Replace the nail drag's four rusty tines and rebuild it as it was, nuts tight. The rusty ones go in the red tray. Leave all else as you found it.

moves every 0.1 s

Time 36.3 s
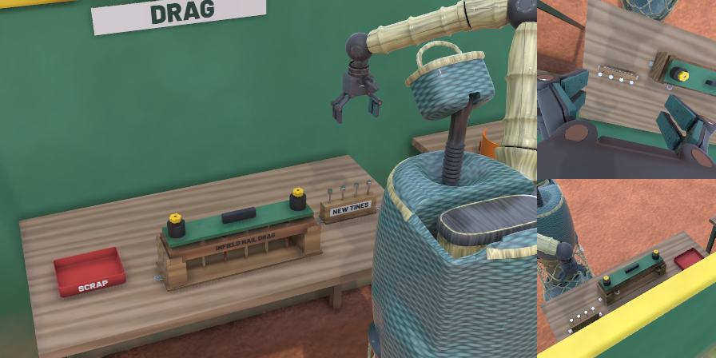C531 R567735744500600501406500466112e671637699

hold
R500497500
R500490500e500491500
R499482499e500482500
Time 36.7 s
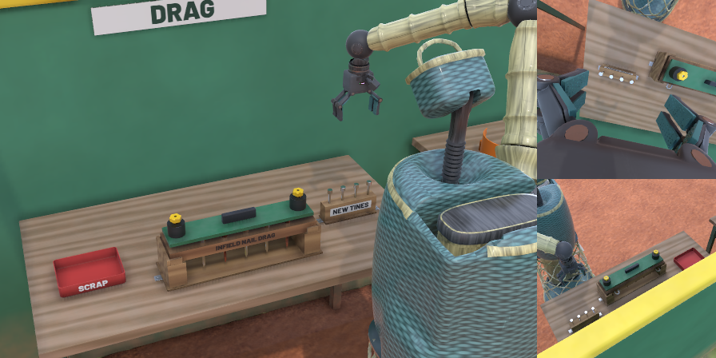C531 R567732744500600501406500466112e671636698

R499476499e500478499
R500476499e500479498
R500478500e500480499
R500481500e500481500
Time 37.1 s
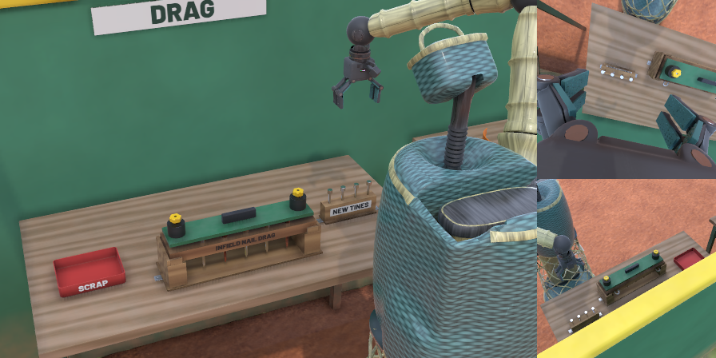C531 R567722744500600501406500466112e671627698

R499482500e500481501
R499486500e499481502
R500493500e499488502
hold
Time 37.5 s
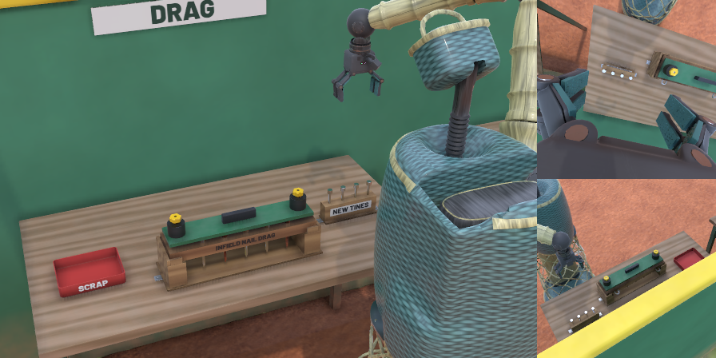C531 R567717744500600501406500466112e671619699

hold
hold
hold
hold
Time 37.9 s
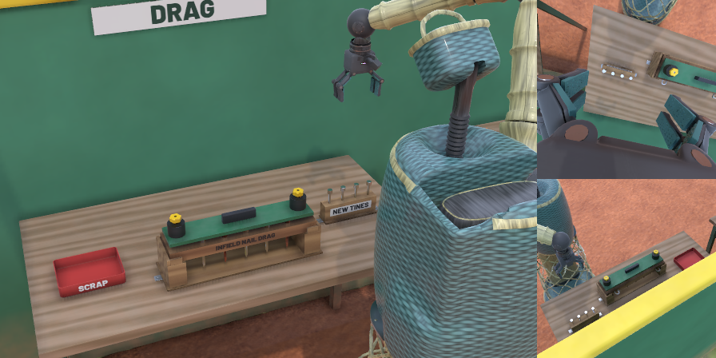C531 R567717744500600501406500466112e671619699

B500500505
B500500514
B500500525
R497500499 B500500535
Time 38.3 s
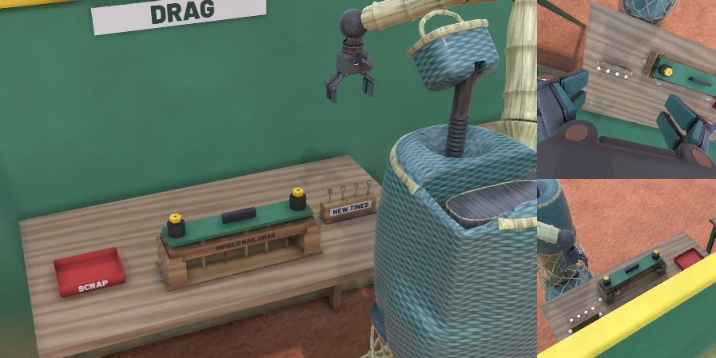C531 R559717742499600501408500461112e666619701

B500500543
B500500551
B500500559
B500500566
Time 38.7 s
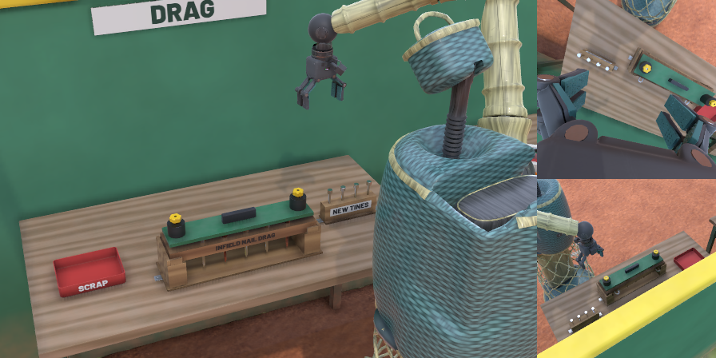C531 R534717731499600501416500446112e648619708

R498500499 B500500570
B500500574
B500500577
R500499499 B500500579
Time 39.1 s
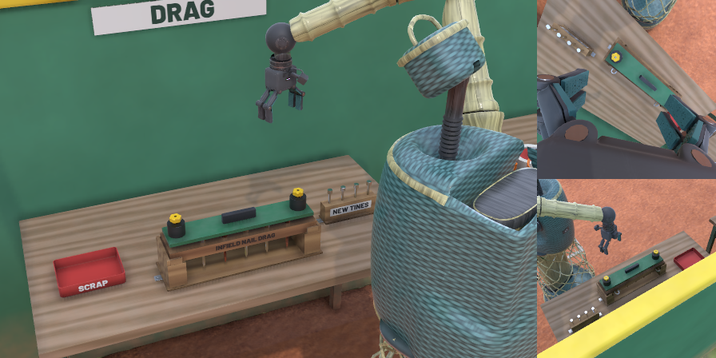C531 R504717709499600500430500428112e620619714

B500500578
B500500577
B500500574
B500500570
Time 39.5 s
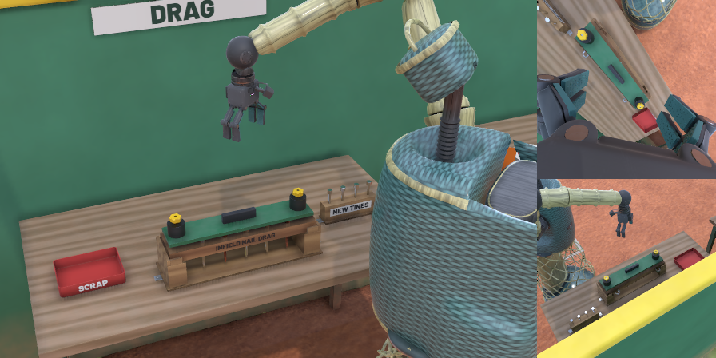C531 R479717681499600500449500414112e591619713

B500500565
B500500559
B500500551
R501500501 B500500542
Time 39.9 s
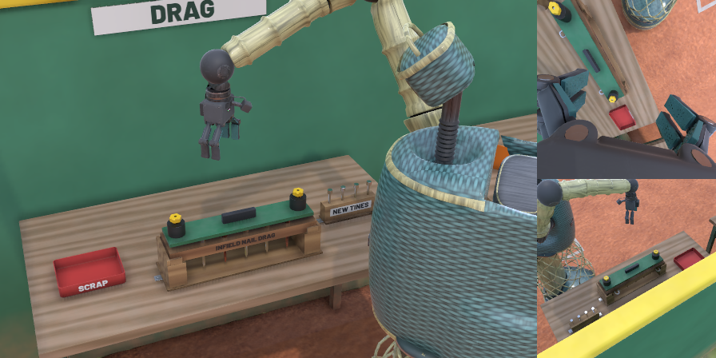C531 R465717657499600500464500407112e569619707

B500500534
B500500525
B500500515
R501499501
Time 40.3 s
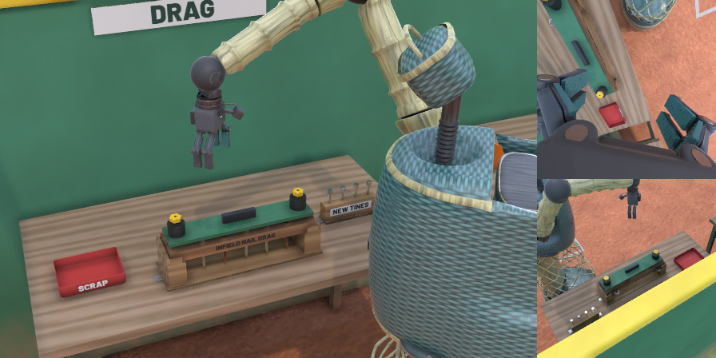C531 R461717648499600500471500404112e560619704

hold
hold
hold
hold
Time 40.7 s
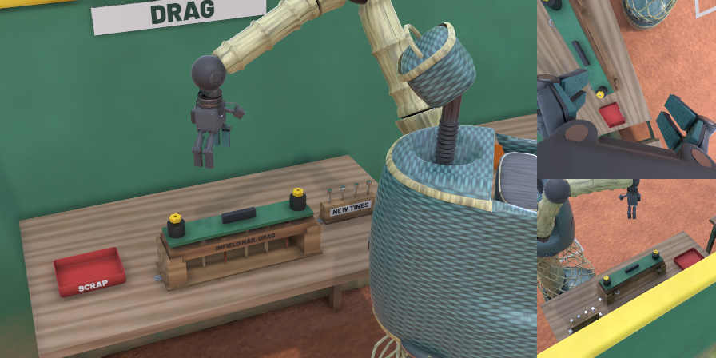C531 R461717648499600500471500404112e560619704

hold
hold
hold
R499501500500501500500
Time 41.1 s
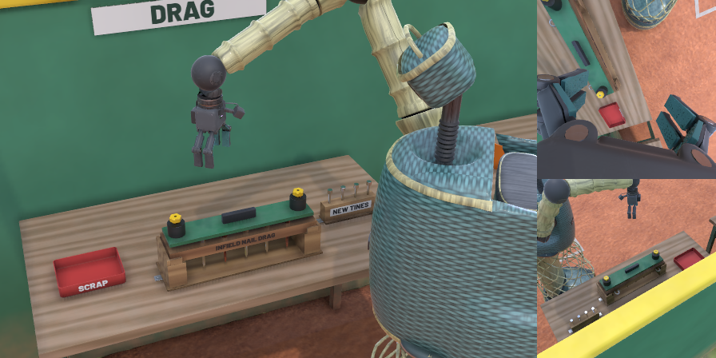C531 R461717649499600500470500405112e560619704

R497502501500503500500e497503503
R495504502500505500500e493506506
R492507503500508500500e491509507
R489509505500511500500e488511509
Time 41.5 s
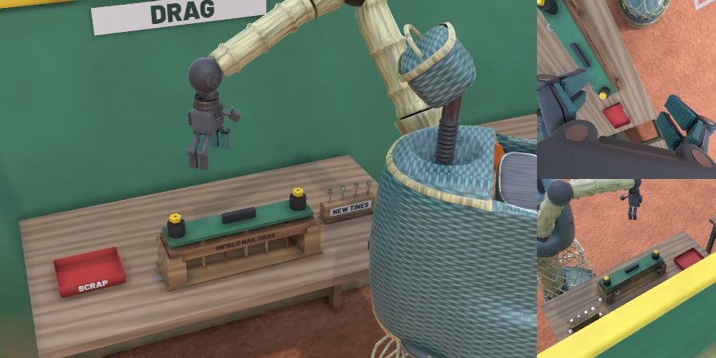C531 R458720650499600500461500408112e557622706

R487510506500513500500e486514512
R486513507499515500500e484516514
R485516509499517500500e483519515
R483517510500519500500e482522516
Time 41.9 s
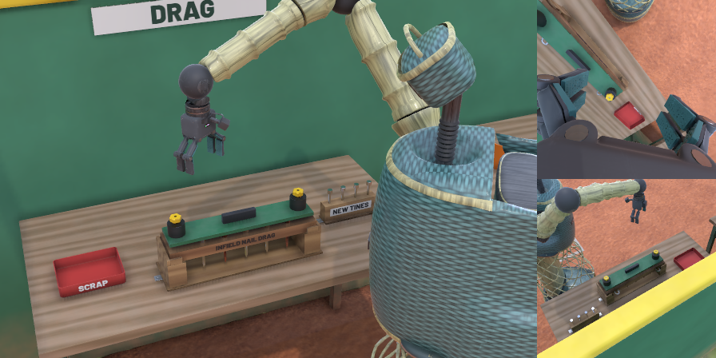C531 R452726654500600499440499420112e550629712

R482519511500521500500e481525517
R481521512500522500500e481527518
R480523514500523500500e481528518
R480525515500524500500e482529518
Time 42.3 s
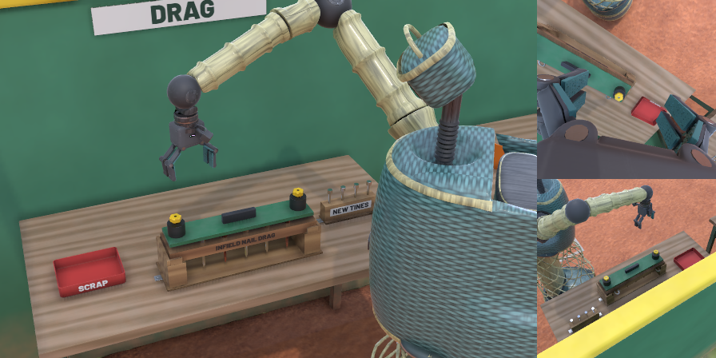C531 R443735660500600499416499446112e542641719

R481525516500525500500e484530518
R482526517500526500500e485531518
R483527518500525501500e487531517
R484527518500524501500e488530516
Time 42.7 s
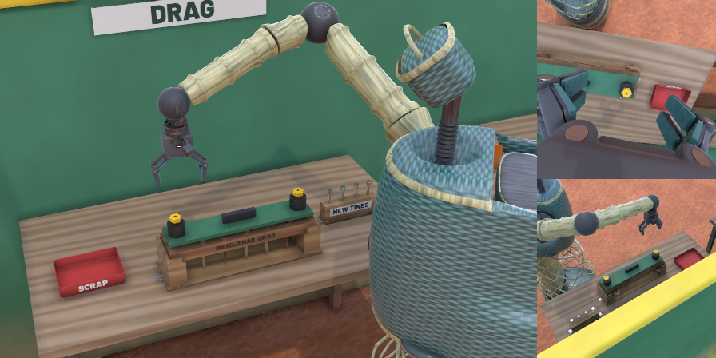C531 R435747668500600499402499483112e534654727

R486526517500524500500e489530515
R488526517500523500500e490528513
R489524516501521500500e492526512
R491522515501519500500e493525511
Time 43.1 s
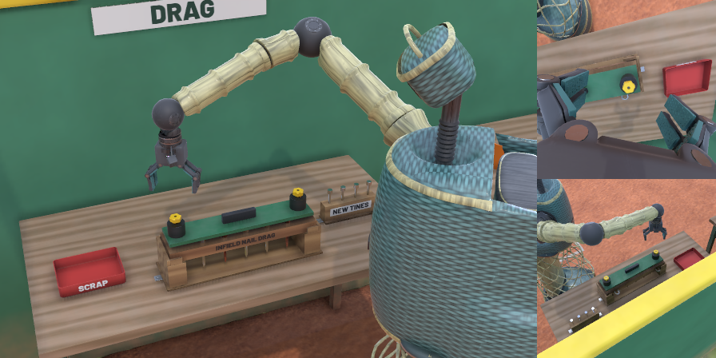C531 R430758675500600499401500517112e530667733

R492520513501517500500e495521509
R494517512500514500500e497517508
R496514509500511500500e498513506
R497510507501508500500e498511504
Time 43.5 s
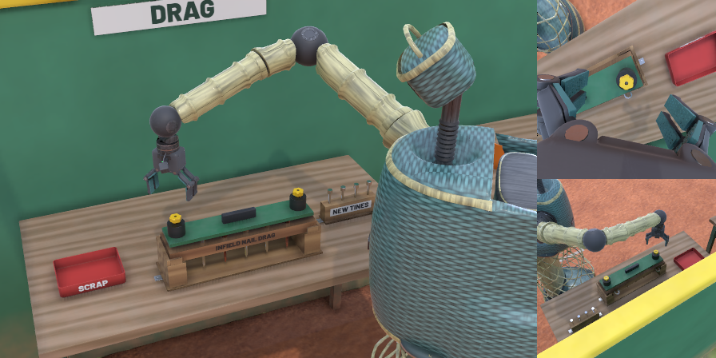C531 R428766680500600500407500537112e528675736

R498506504501505500500e499507503
R499502501
hold
hold
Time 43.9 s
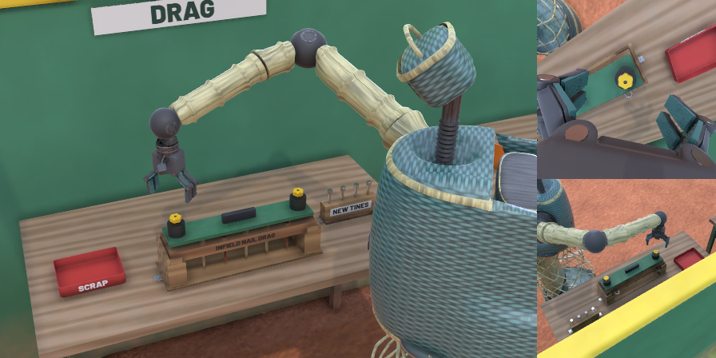C531 R427767681500600500408500540112e528677737

hold
R500510500500503500460
R501522500500506500460
R502531500500508500460e495513502
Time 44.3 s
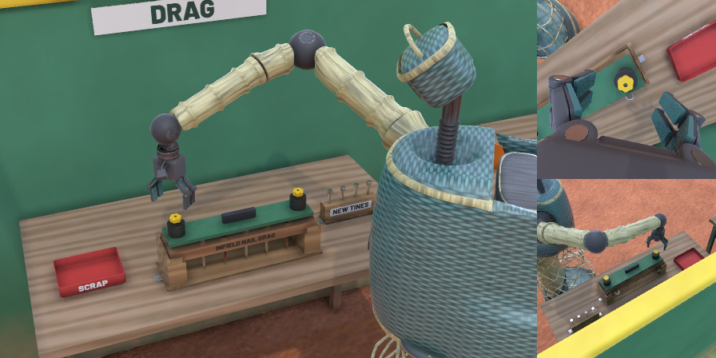C531 R427773681500600500411500545086e527678737

R502534500500509500460e494515502
R501528500500506500474e495511501
R501518500
R501509499
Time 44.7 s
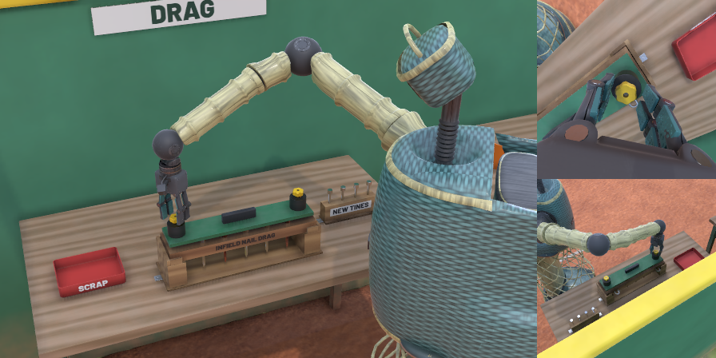C531 R428784682501600500414500551048e524683737

R501504499
R500502499
hold
R500500500500500500460
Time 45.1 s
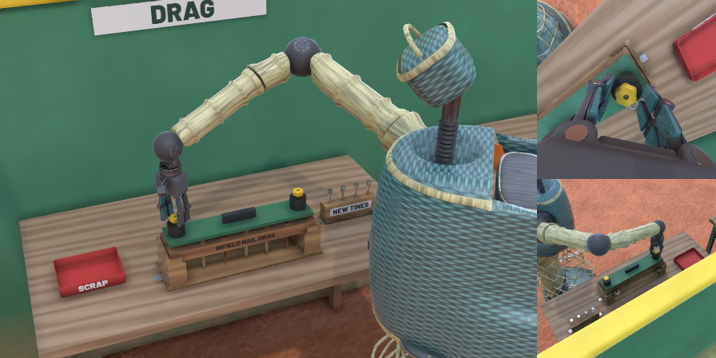C531 R428785681500600500414500551048e524683737

R500499500500500500460
R500499500500500501460
R500499500500500501490
R500499500500500500490
R500499500500500500490
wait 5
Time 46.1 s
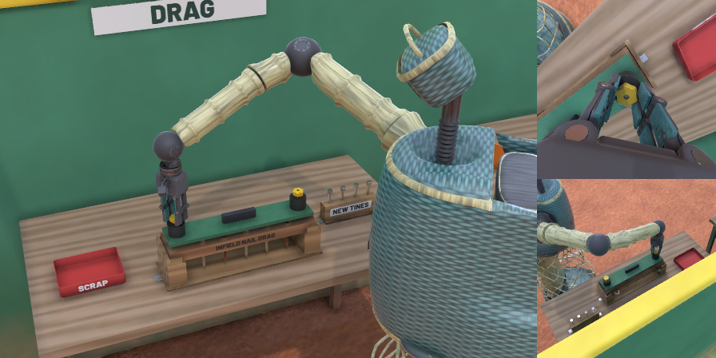C531 R428785681500600500414500551031e524683737

R500499499500478500500e502506504
R500499499500456501500
R500499500499449501500e501513507
R500499500499448501500e501515508
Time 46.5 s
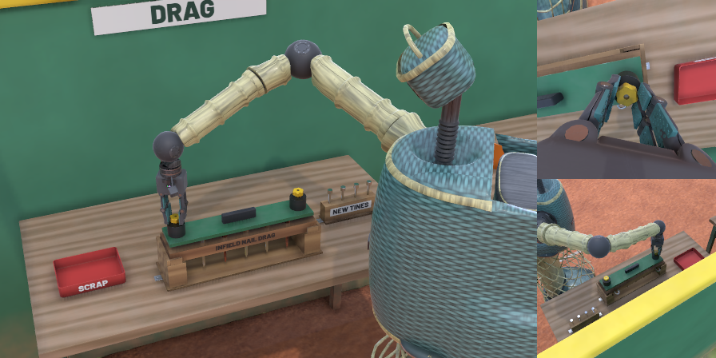C531 R428785681500600500400500502031e524687739

R500499500499448501500e501514507
R500499499499448501500
R500499499499448501500e502511506
R500499499499448500500e502514507
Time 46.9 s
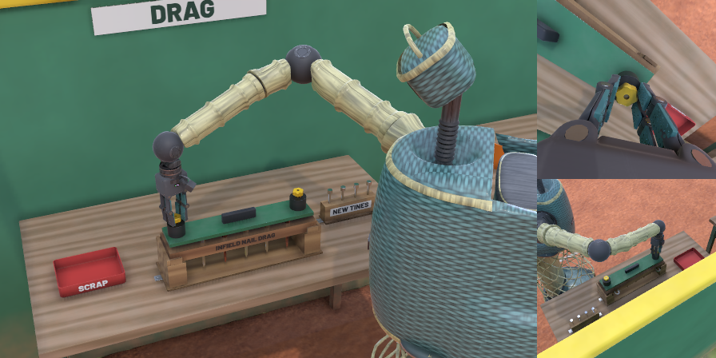C531 R428785681500600501429501429031e525692741

R500499500498449500500
R500499500498449500500e503510506
R500499500499448500500
R500499500498448500500e503511506
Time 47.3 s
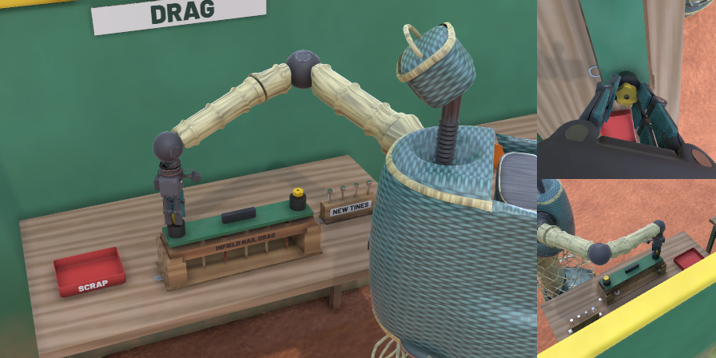C531 R428785681500600501500501400031e525696743

R500499500498449500500
R500499500498449500500e502511505
R500499500498450500500
R500499500499451500500e501508503
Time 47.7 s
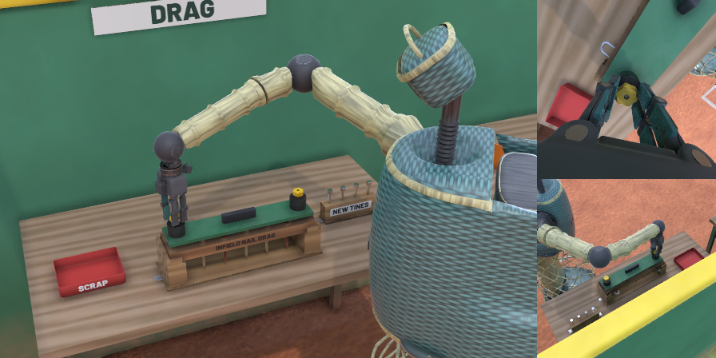C531 R428785681499600501570501429031e526699744

R500500500499451499500
R500500500499451499500e500508502
R500500500499451500500e500511503
R500500500499451500500
